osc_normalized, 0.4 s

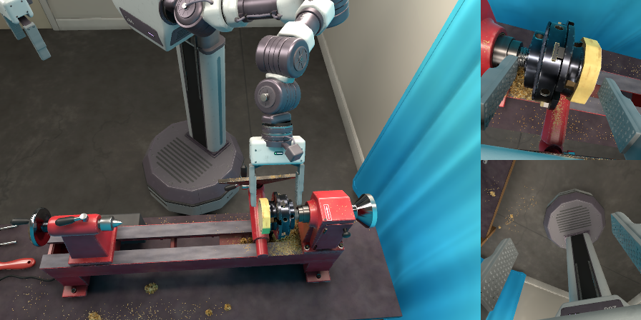R 447 10 431, 0 0 -100, 0 -100 0, 104. L 328 701 316, 46 45 -77, 70 -71 1, 88. Camera 654 859 987, -44 -35 -83, -66 75 3

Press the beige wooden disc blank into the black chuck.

[-0.004, -0.002, 0.002, 0.000, 0.000, 0.000, -1.00, 0.014, 0.014, -0.021, 0.002, 0.001, 0.002, -0.11]
